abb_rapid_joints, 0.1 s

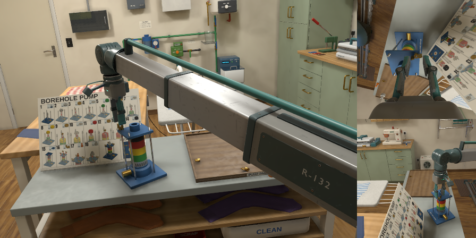R joints -33 100 239 239 0 -100 -87, 826 505 223, 0 0 -100, 87 50 0, 31. Torso joints 663. Camera -205 356 581, 94 -5 -35, -9 -99 -8
MoveAbsJ [-33.0,99.6,239.5,239.5,0.1,-99.7,-87.0], vmax, fine, tool0;
g_MoveTo 31.0;
Set_torso [663.5];

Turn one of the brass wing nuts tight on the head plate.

MoveAbsJ [-33.0,99.6,239.5,239.5,0.0,-99.7,-123.5], vmax, fine, tool0;
